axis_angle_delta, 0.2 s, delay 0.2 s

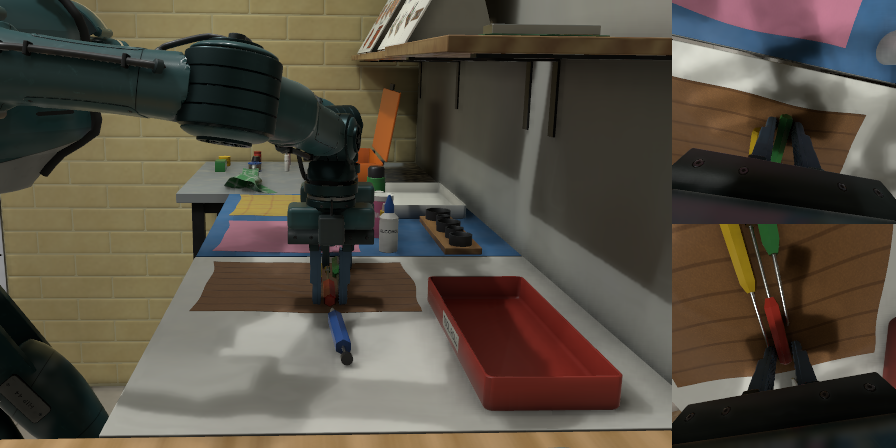R 458 -8 14, 0 0 -100, 100 -2 0, 23. L 476 163 14, 1 0 -100, 100 -4 1, 23. Base. Camera 413 -948 315, 5 98 -21, 100 -5 1

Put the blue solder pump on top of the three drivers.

right position: 0.0 -0.2 2.6
left position: 0.0 0.0 0.2
base: 0.0 0.0 0.0
